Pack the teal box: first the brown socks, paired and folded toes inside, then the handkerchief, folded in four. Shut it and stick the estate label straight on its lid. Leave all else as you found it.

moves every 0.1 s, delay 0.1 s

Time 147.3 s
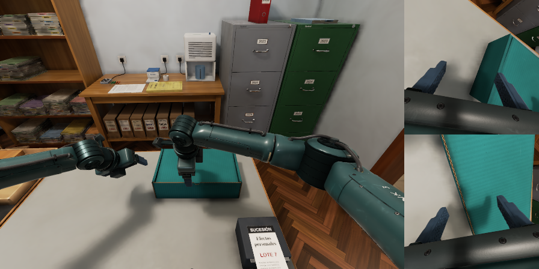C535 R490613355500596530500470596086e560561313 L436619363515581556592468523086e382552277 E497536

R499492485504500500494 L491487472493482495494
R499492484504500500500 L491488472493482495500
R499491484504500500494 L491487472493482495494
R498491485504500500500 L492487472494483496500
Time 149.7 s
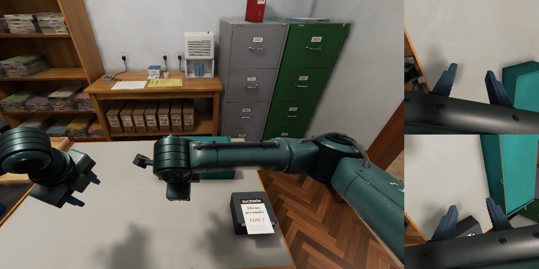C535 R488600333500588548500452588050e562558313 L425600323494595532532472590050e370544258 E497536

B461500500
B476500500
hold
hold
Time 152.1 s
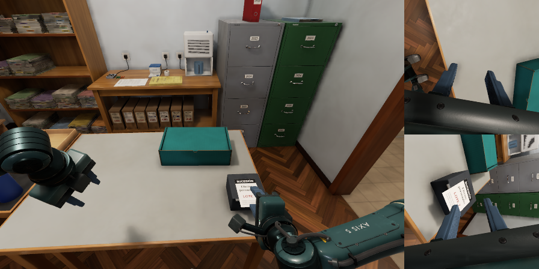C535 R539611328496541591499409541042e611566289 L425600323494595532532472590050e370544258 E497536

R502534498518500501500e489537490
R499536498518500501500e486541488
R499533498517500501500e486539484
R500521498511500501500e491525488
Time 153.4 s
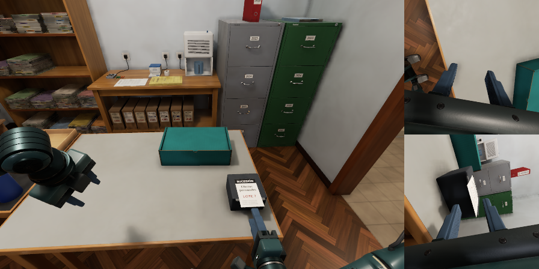C535 R540629326495510599500401510039e605584283 L425600323494595532532472590050e370544258 E497536

R503500509501499499494
R506501518501499499491
R505501524
R502500522
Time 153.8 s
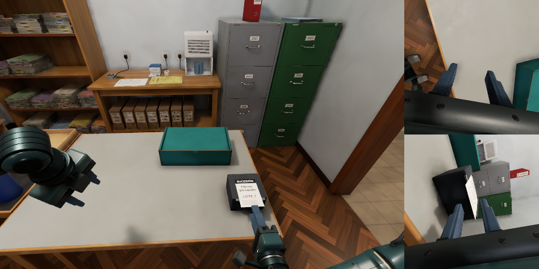C535 R541629331494509599499400509030e606583283 L425600323494595532532472590050e370544258 E497536

R499499514
R499500506
hold
R500500500500500500470
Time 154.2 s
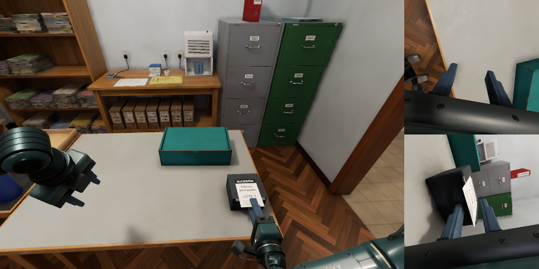C535 R541629336494510599499400510030e606581284 L425600323494595532532472590050e370544258 E497536

hold
hold
hold
hold
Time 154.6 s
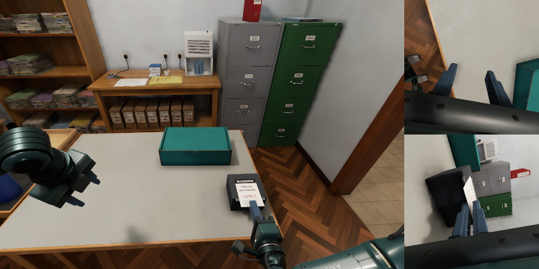C535 R541629336494510599499400509002e606581284 L425600323494595532532472590050e370544258 E497536

hold
R500499499
R500493499502500501500
R500486499503500501500
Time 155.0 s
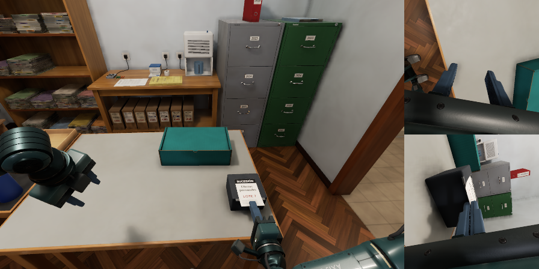C535 R541629336494509599499400509000e606581284 L425600323494595532532472590050e370544258 E497536

R500482497503500500500e503493502
R501481497503500500500
R500482496
R501481494
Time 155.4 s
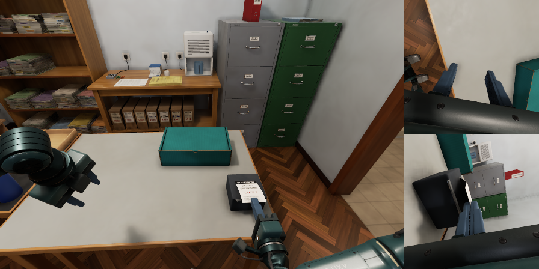C535 R541622335494505600499400505000e607579284 L425600323494595532532472590050e370544258 E497536

R501480491498500500500
R501479488496500500500
R501478485494500499500
R500479484493500499500e509488498
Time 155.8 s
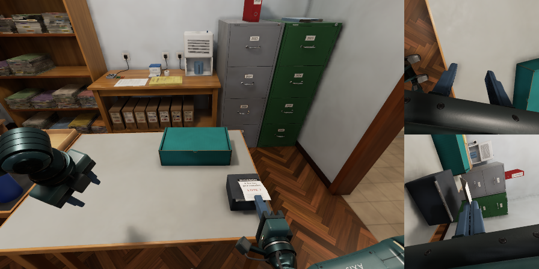C535 R542612330494510599499401510000e612575282 L425600323494595532532472590050e370544258 E497536

R500487489495500500500
hold
R500500500
hold
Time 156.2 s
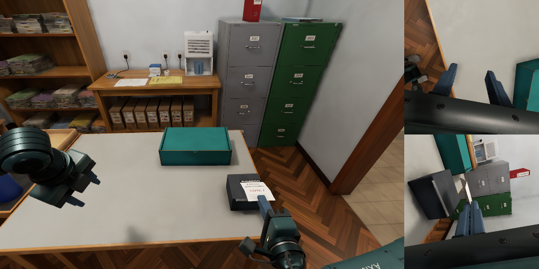C535 R542608327494515599499401515000e614573282 L425600323494595532532472590050e370544258 E497536

B501500500
B509500500
B522501500
B538501500
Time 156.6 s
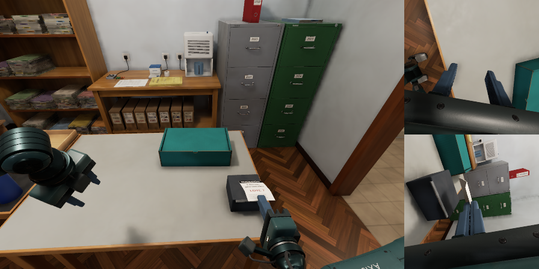C535 R542608328494514599499401514000e613573282 L425600324494595532532471590050e370544258 E497536

B551501500
B558501500
B560501500
B556501500
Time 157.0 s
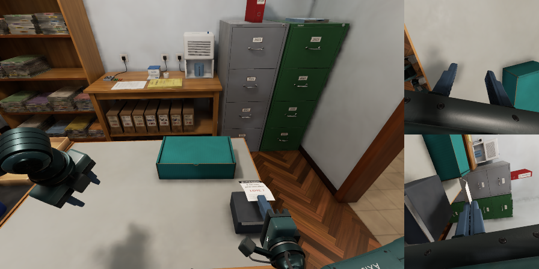C535 R542609327494514599499401514000e614573279 L425600323494595532532472590050e371544254 E497536

B547501500
B534501500
B518501500
hold
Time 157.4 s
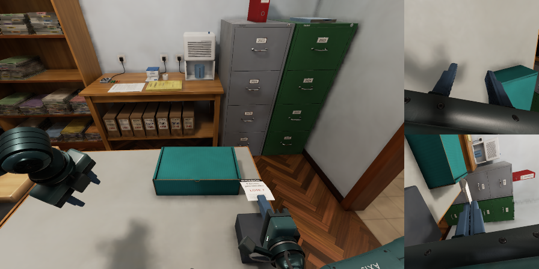C535 R542609327494515599499401515000e614573280 L425600323494595531532472591050e371544256 E497536

hold
hold
hold
hold
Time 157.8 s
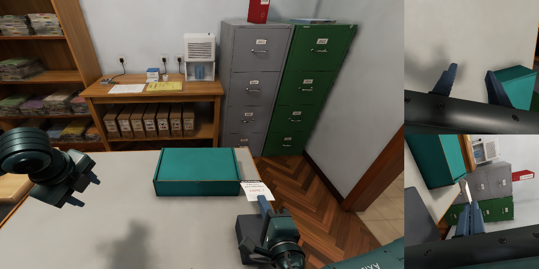C535 R542608327494514599499401514000e613573282 L425600323494595532532472590050e370544258 E497536

hold
R498499501 L501500501501501500493
R488498505 L506500511503507499500
R476496511499501500500 L511501521506513497490
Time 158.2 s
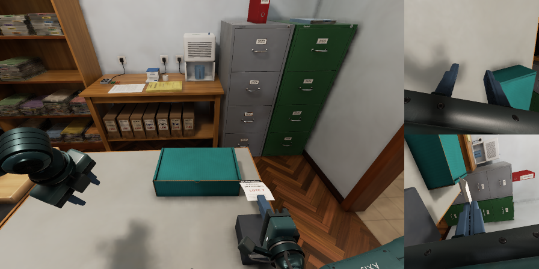C535 R540608328494514599499401514000e612573284 L426600325496594534535470589043e370544258 E497536

R470494513 L513501526508516497500
R469494514499501500500 L513501526509516497493
R470494513499501500500e471507521 L514501525509517497500
R470494513e470505520 L514501525509517496494
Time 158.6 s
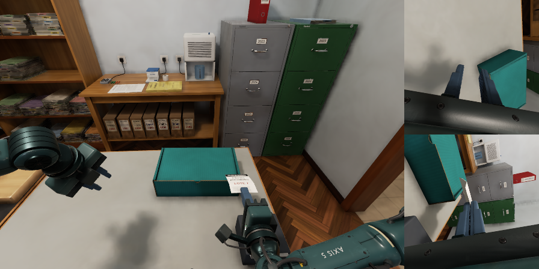C535 R529606333496516599500401516000e604577289 L430600334507590543550460576028e371545260 E497536

R469494513499500500500e471504518 L514500526509517496500
R469494513499501500500 L514500525509516496493
R469494513498501500500 L515500525509516497500
R469494514 L515500525509516497494
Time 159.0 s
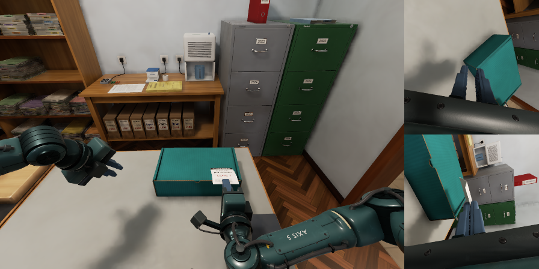C535 R516604338497517598500401517000e591579297 L436601345523584550564449557015e372547262 E497536

R470494514499500500500 L514500525508517497500
R471494514 L514501524508517497492
R473495515499501499500e473498510 L515501524508515497500
R476498518e475497509 L517502525508513497500
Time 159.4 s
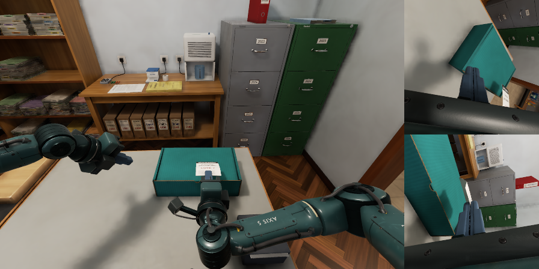C535 R502601345498519598499402519000e576581302 L443601356540575552573440531000e376550269 E497536

R481502524e482497507 L521505526505510498500
R488507530e489497504 L524507527503506499500e519506526
R494509535499500501500e494496503 L527509528502503499500e522505529
R498511538e496496503 L527510528
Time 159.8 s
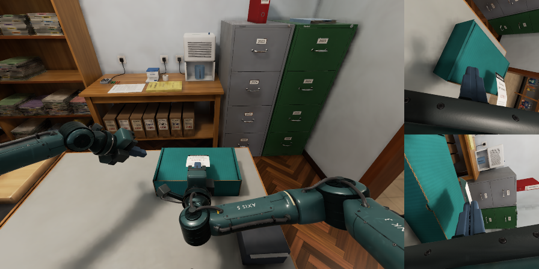C535 R497603355499519598499402519000e571580304 L451603366547572551575437521000e381552276 E497536

R499513539e496497503 L528511528
R500513537e495498502 L526511527
R501508523e496499501 L517507517
hold
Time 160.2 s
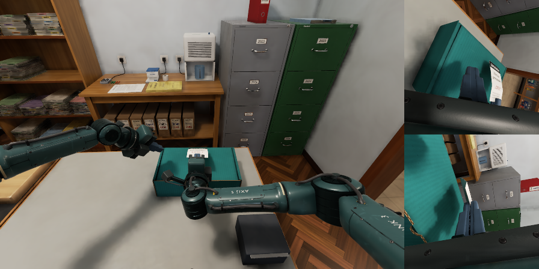C535 R497608371499520598500402520000e568579305 L463608378548571551574436520000e394555289 E497536

R499500500
L499500499
hold
hold
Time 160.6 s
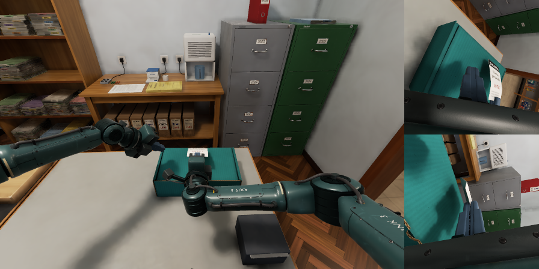C535 R496608371499520598500402520000e568579305 L463608378548571552574436520000e394555289 E497536

L500500500
R500500499
R500500498
hold
hold
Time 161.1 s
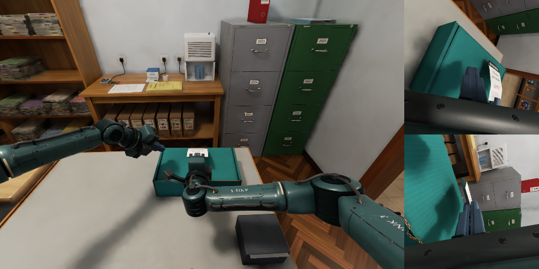C535 R496608371499520598500402520000e568579305 L463608378547571552574436520000e394555289 E497536

hold
R500506500 L512502504
R501511500 L523504508
R501515500499500500500 L530505509500501501500
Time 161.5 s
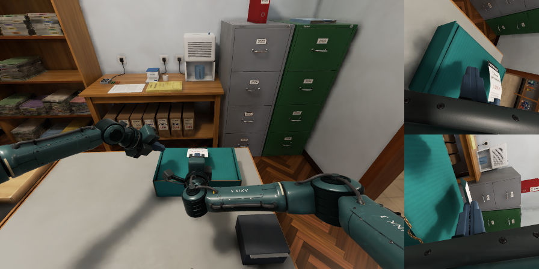C535 R497609371499520598500402520000e568579305 L464608379547571552574436520000e395556290 E497536

R500514499 L529505509
R499511498498500500500 L529505508
R500510497 L529506508
R501509497498500500500 L529506507
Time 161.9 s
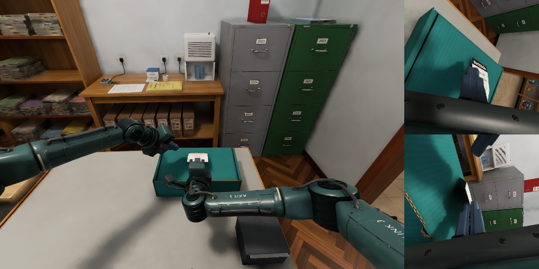C535 R496614370499522598500402522000e567581304 L476611382547572551575437519000e404557296 E497536

R500509496498500500500 L529507507
R500507497498500500500 L526509505
R500507498 L522511503e519503507
R501506498499500500500 L519513501
